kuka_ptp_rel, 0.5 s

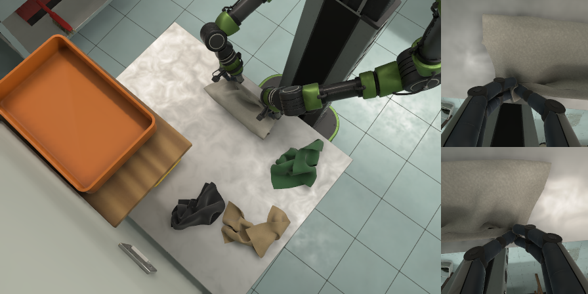R joints 13 -28 96 36 -84 69, 215 -192 848, -9 -3 -100, 0 -100 3, 0, tips 0 -7 144, 12 6 145, -12 6 145. L joints -44 -19 90 39 -52 116, 224 0 847, -8 2 -100, 0 -100 -2, 0, tips 0 7 143, 12 -5 145, -12 -7 145. Torso joints 842. Base. Camera 729 210 2141, -21 -19 -96, -66 75 0

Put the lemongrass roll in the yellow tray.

R: PTP_REL {A1 1.66, A2 0.01, A3 0.03, A4 -0.52, A5 -0.94, A6 -1.22}
R: GRIP(34.4)
R: SET_thumb({thumb_x 0.0, thumb_y -8.3, thumb_z 0.4})
R: SET_index({index_x 0.0, index_y 9.6, index_z 0.6})
R: SET_middle({middle_x 0.0, middle_y 9.3, middle_z 0.3})
L: PTP_REL {A1 0.71, A2 -0.61, A3 0.53, A4 0.22, A5 -0.36, A6 -0.73}
L: GRIP(35.5)
L: SET_thumb({thumb_x 0.0, thumb_y 9.3, thumb_z 1.2})
L: SET_index({index_x 0.0, index_y -10.2, index_z 0.4})
L: SET_middle({middle_x 0.0, middle_y -8.3, middle_z 0.8})
